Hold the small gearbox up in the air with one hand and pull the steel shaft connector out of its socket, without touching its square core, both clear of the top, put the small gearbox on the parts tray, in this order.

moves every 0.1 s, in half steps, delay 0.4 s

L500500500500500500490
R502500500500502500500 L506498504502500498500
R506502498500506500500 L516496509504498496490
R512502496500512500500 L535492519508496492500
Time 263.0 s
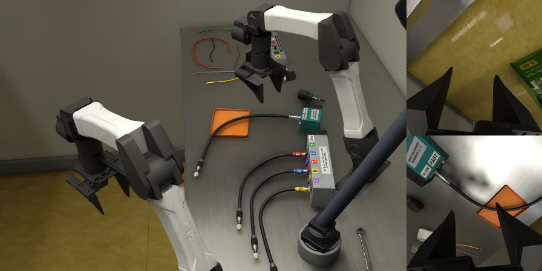C539 R539713557500600500429500430075 L432716453500600501429501430075

R520502497500518500500 L559488534514494488491
R526502497500526500500 L583486547519492485500
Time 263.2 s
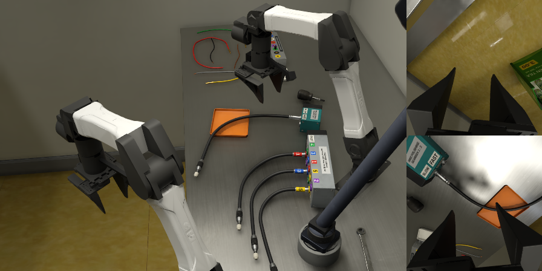C539 R539713557500600500428500430075 L433716454500600501429501430065

R532502497500532500500 L600484555523490483490
R536502497502534500500 L608480560525490481500
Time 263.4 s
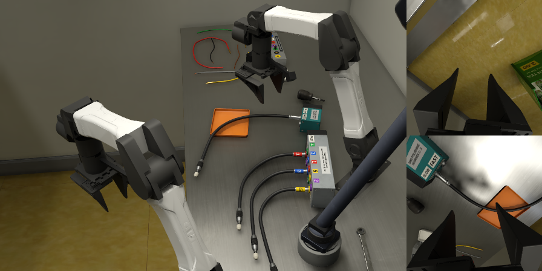C539 R540714557500600499426500433075 L435715455502600503429504429055

R538504495502536500500 L612478566527490479500
R536504497500536502500 L612478566527490479500
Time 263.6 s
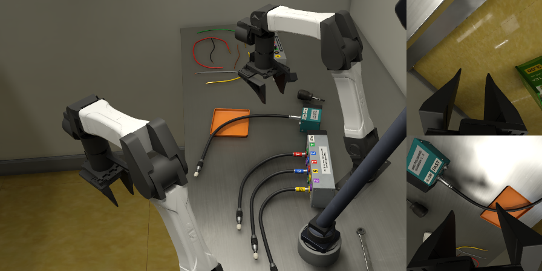C539 R542714556500600499421500438075 L442714459507599509431511428046

R536504497500536502500 L614476566527490479500
R538504497500534500500 L614476562527490479500
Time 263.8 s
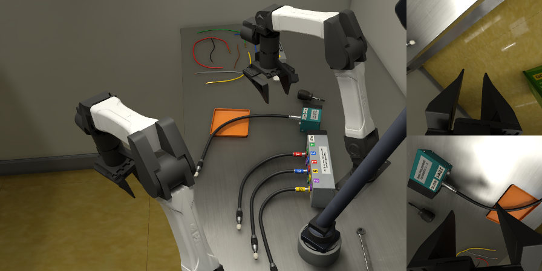C539 R546714556500600499415500447075 L452712465512598517435521427036

R538504495500536500500 L614476562527490479500
R536504495500536500500 L612478562527492479500
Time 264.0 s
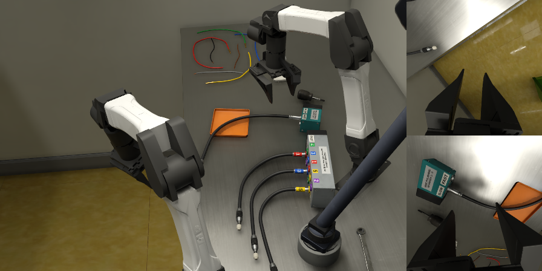C539 R549715555500600499409500458075 L463710471518595526439531428036

R536504495502536500500 L612478564527492477500
R536504495502536500500 L612478566527490477500
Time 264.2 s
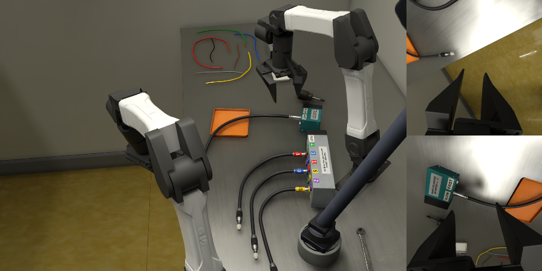C539 R553715555500600499405500468075 L473708477523591534443541429036

R538502497500534500500 L610476564527490477500
R538504497500534500500 L612476564527492479500
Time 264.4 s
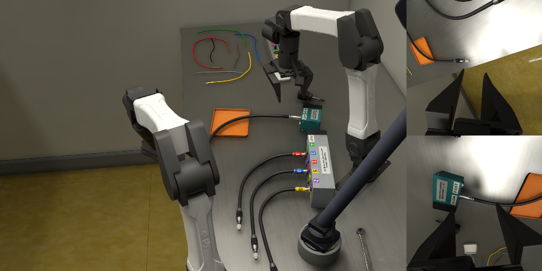C539 R556715555500600499402500479075 L483706483528586543448551431036

R538504497500536500500 L614476564527492479500
R536504497502534500500 L614476564525490479500
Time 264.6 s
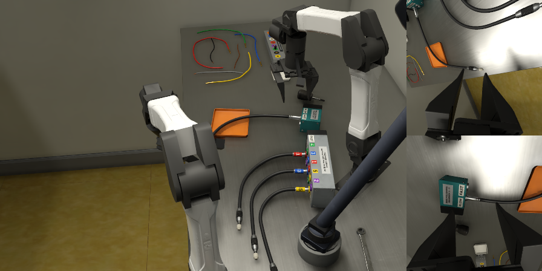C539 R560716554500600500400500490075 L494704489532580551455560434036

R532504499502530500500 L612476562525490477500
R526504499500524500500 L610476562527490477500
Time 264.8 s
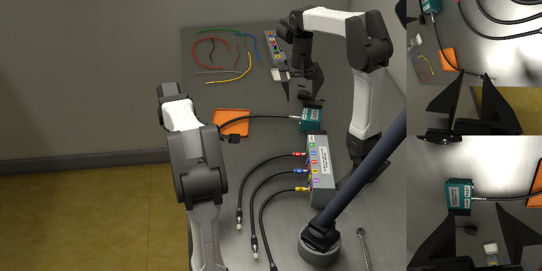C539 R563716554500600499400500501075 L504702495536573559461569439036

R516502499500518500500 L608476562527490479500
R510502500 L602476557525492481500
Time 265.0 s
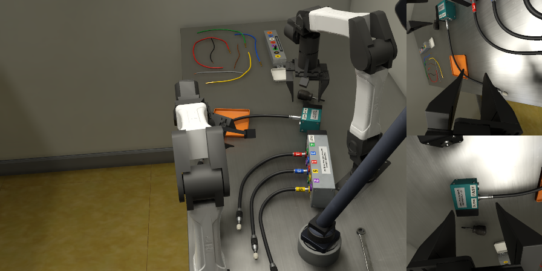C539 R567717553500600499401500512075 L515700501539565565467576444036

L590480549521492483500
L573484538517494485500
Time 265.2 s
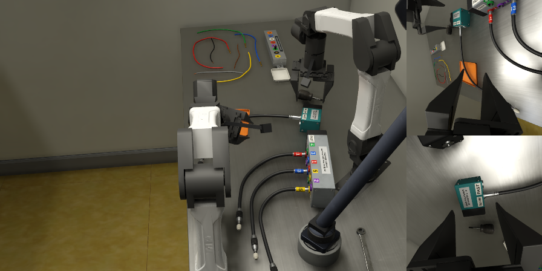C539 R569717553500600499402500520075 L525698507541556572475583450036

L551486528512494488500
L529490517
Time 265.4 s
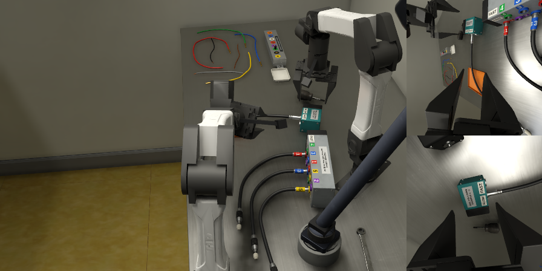C539 R571717553500600499403500524075 L535695513542547577482588456036

L514494508504498496500
hold
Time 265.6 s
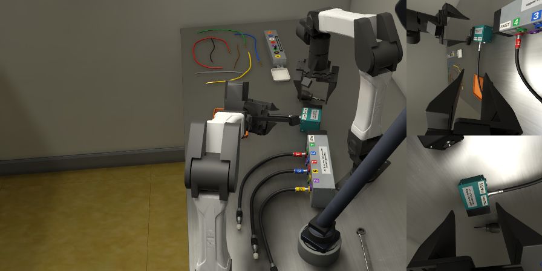C539 R571717553500600499403500524075 L542694516543541581487591461036

hold
hold
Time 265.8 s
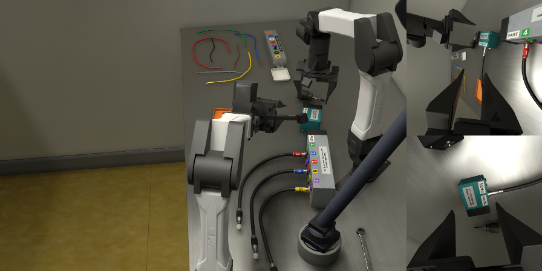C539 R571717553500600499403501524075 L545693518543538582489592463036

R500508500
R500516500500500502500
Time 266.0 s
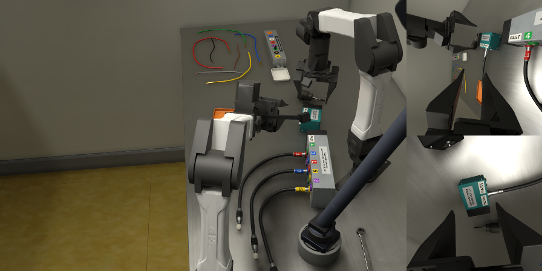C539 R571717553500600499403501524075 L546693518543537582490593464036

R498528498498498502500
R498538498496496502500
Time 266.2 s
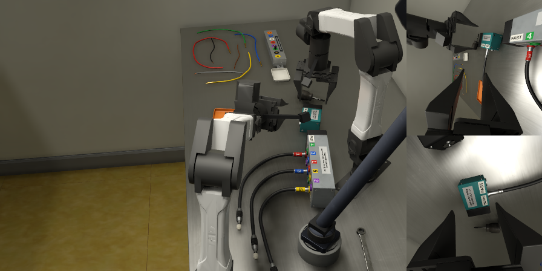C539 R571717553500600499403501524075 L546693518543537582490593464036

R500548498496494500500
R500550500
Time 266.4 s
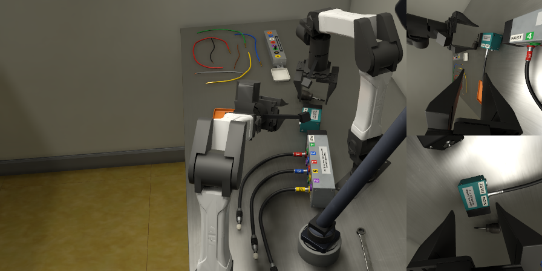C539 R571719553500600499403500524075 L546693518543537582490593464036

R500546500
R500540500500498502500
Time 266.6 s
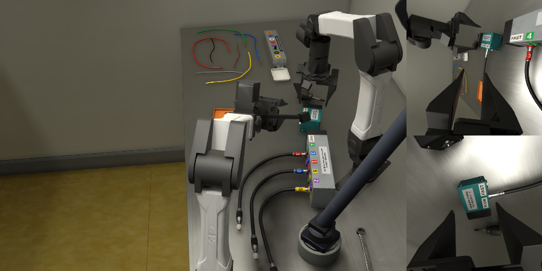C539 R571722553500600498403500524075 L546693518543537582490593464036

R500528500
R498518498
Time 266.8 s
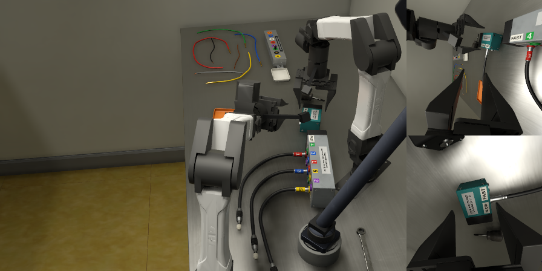C539 R571726553500600497402501522075 L546693518543537582490593464036

hold
R500506500
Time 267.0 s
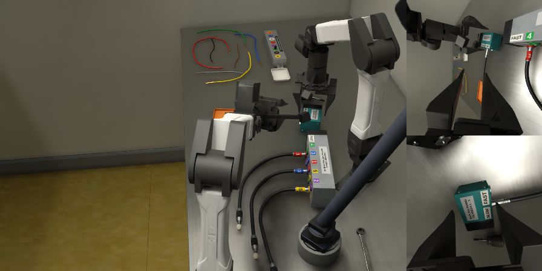C539 R571730553500600497402500522075 L546693518543537582490593464036

hold
R498502500500500500460
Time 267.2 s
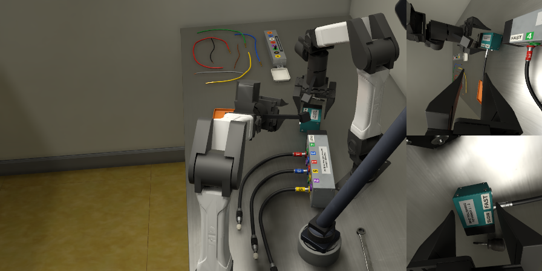C539 R571732552500600497402500521075 L546693518543537582490593464036

R498500500500500500460
R500500500500500500460
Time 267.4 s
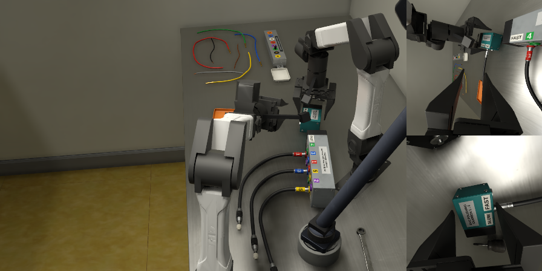C539 R571732552500600497402500521075 L546693518543537582490593464036

R502502500500500500490
R502502500500500500490
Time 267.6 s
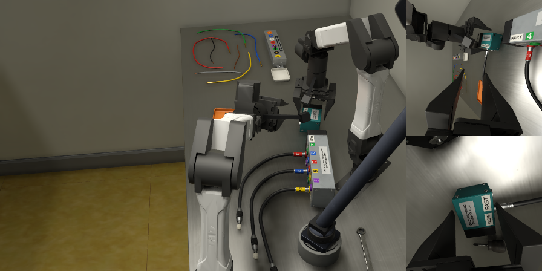C539 R571732552500600497402500521073 L546693518543537582490593464036

R500502500498498500490
hold
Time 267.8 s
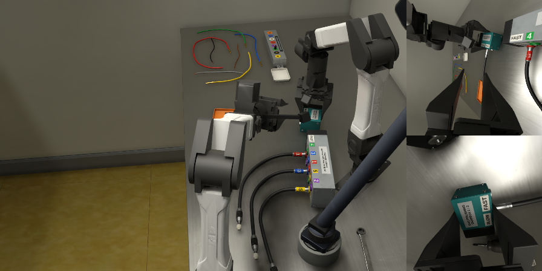C539 R571732553499600497402500522060 L546693518543537582490593464036

hold
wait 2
R502494500
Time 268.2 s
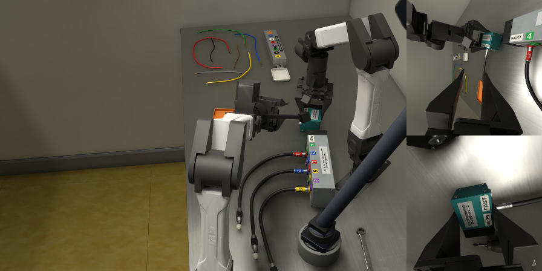C539 R571732553499600497402500522060 L546693518543537582490593464036

R500486500 L500502504
R500470498 L502506510
R502456494500496502500 L505510520
R507440484500492504500 L511518536502500498500
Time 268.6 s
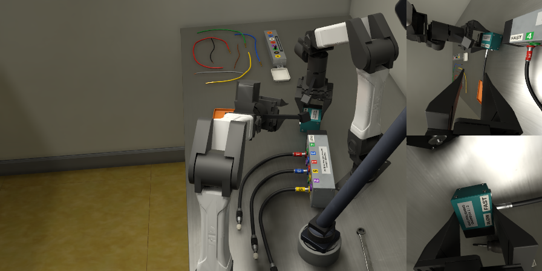C539 R571732553499600497402500521060 L546693518543537582490593464036

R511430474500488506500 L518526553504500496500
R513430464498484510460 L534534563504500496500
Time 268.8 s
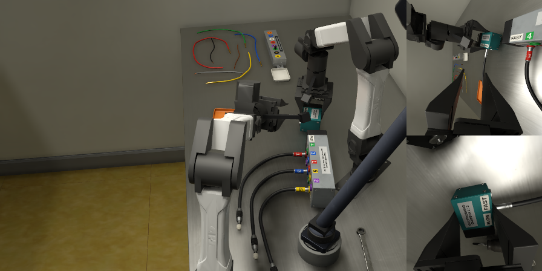C539 R571730553499600496402500521060 L546693519543537582490593464036

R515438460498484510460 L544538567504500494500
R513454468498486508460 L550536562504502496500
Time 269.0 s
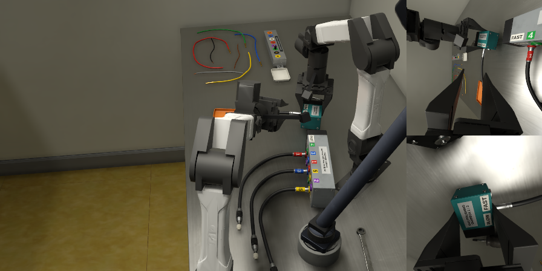C539 R571726552499600497402499519061 L547695522543537582490593464036

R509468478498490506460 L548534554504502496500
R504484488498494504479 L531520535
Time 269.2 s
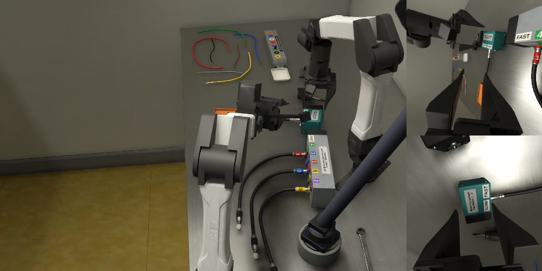C539 R572719549496600497401497515061 L550698527544535583491593465036

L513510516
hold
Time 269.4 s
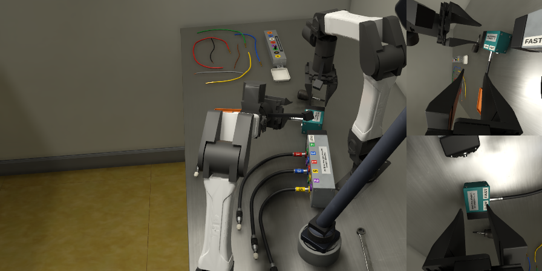C539 R573714546494600496401494510021 L554702533545534583492594466036

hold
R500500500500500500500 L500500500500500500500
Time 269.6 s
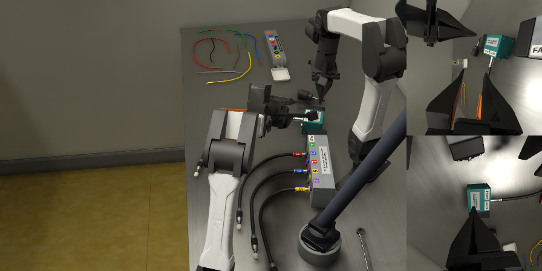C539 R574713545492600495401493508000 L557704537545533583492594467036

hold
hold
